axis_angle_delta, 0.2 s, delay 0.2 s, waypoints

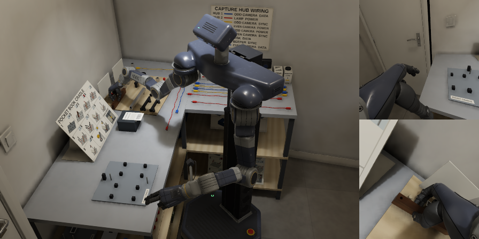R 231 -817 46, 0 0 -100, 66 -75 1, 16, tips 15 31 124, 24 62 125, 6 62 125, -10 41 65, -21 39 59. L 502 174 172, 15 -57 -80, -95 15 -28, 96, tips 15 12 123, 23 -106 124, 6 -106 125, -10 -40 66, -21 -39 60. Base. Camera 925 1011 1260, -44 -67 -60, -82 57 -5

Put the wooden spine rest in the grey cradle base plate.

right position: 0.0 0.0 0.1; rotation: -0.04 0.01 1.00 0.2; gripper: 0.1; thumb: 0.1 1.6 -0.5; index: -0.1 -0.6 -0.2; middle: -0.1 -0.7 -0.3; ring: 0.0 0.0 -0.2; little: 0.1 0.0 -0.3
left position: 0.0 0.0 0.0; thumb: 0.0 0.0 0.0; index: -0.1 0.0 0.0; middle: 0.0 0.0 0.0; ring: 0.0 0.0 0.0; little: 0.0 0.0 0.1
base: 0.0 0.0 0.0
